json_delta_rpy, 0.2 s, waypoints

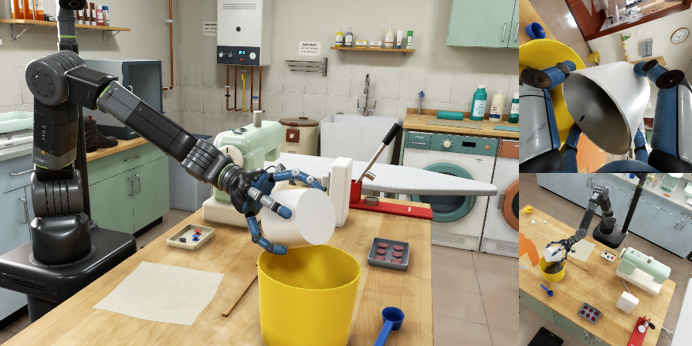R 687 -115 234, 92 -31 -25, -15 -86 48, 114, tips 0 -66 147, 63 0 147, -1 64 146, -61 2 146. Camera 869 -849 529, -32 91 -27, 94 34 3

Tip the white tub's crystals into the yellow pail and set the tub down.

{"arm": {"position": {"x": -18.0, "y": 1.4, "z": 2.4}, "rotation": {"roll": 9.8, "pitch": 5.1, "yaw": -2.1}, "grip": 0.66, "thumb": {"thumb_x": 0.0, "thumb_y": 15.3, "thumb_z": 0.3}, "index": {"index_x": -23.4, "index_y": -0.7, "index_z": -1.8}, "middle": {"middle_x": 0.6, "middle_y": -25.5, "middle_z": -1.8}, "ring": {"ring_x": 21.9, "ring_y": -1.9, "ring_z": -0.9}}}
